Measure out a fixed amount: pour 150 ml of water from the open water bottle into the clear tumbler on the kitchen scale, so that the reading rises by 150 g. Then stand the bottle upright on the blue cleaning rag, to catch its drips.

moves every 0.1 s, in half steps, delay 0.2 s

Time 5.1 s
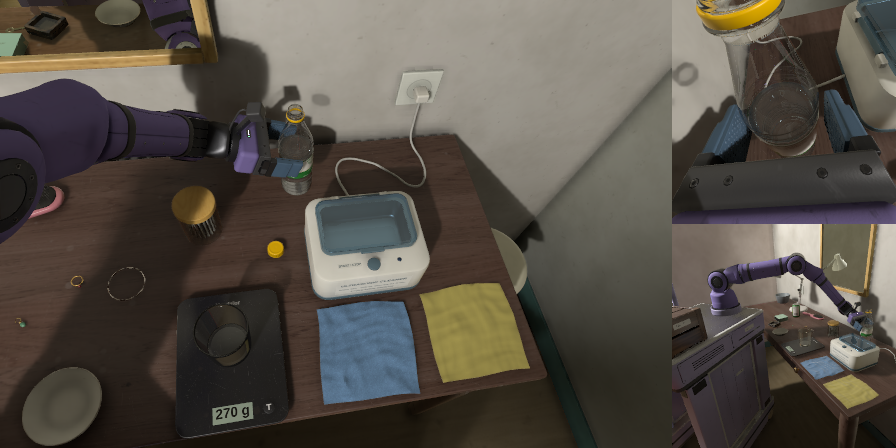C559 R494660379593534515516500401075e430570298

hold
R502496498
hold
R500496498502500500497
R500496496502500500496
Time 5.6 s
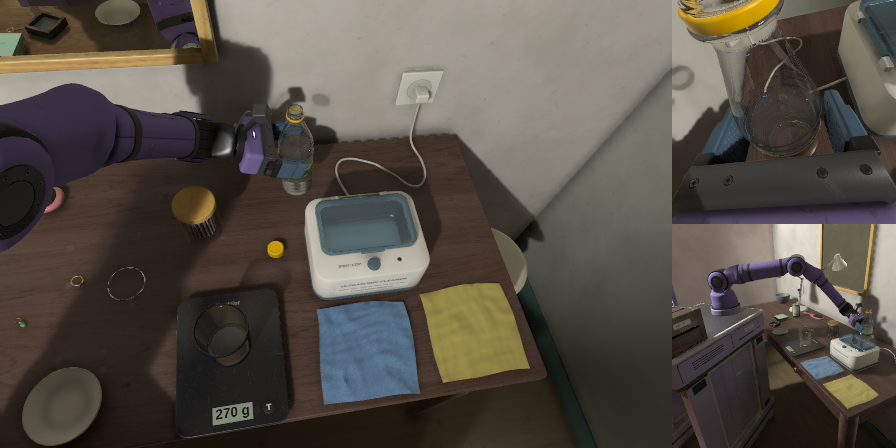C559 R495660379593534515516500401075e431571298

R500496496500500500497
hold
R500496498500500500497
hold
R500498498500500500497
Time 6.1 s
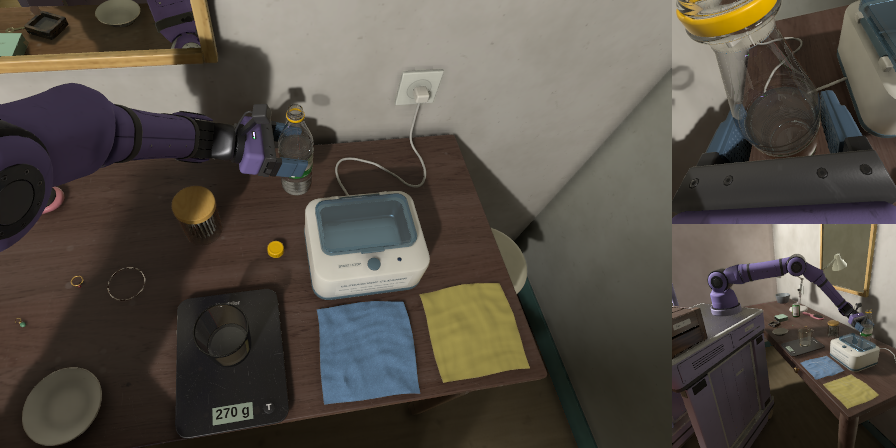C559 R495660379593534515516500401066e431570298

hold
R500498498500500500497
hold
R502496498
R500488496
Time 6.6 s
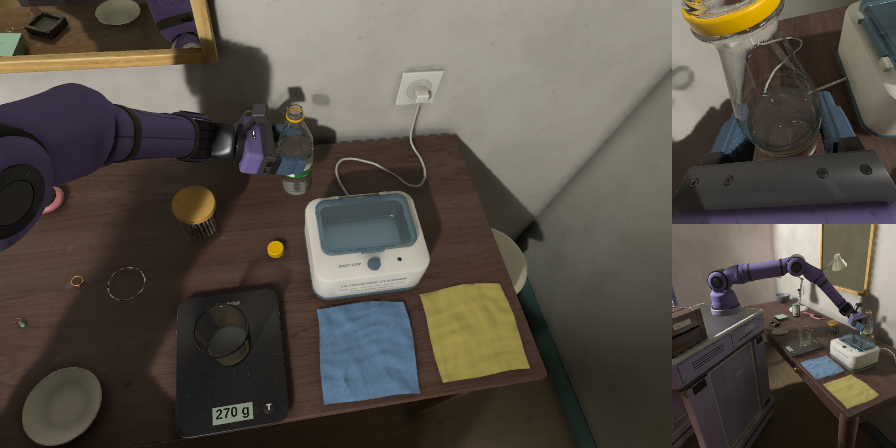C559 R495660379593534515516499401062e431570298

R500476496
R499454492e505462491
R496440486502504502500e507448487
R493422477509512505500e504434483
R486418469515518506500e500428480
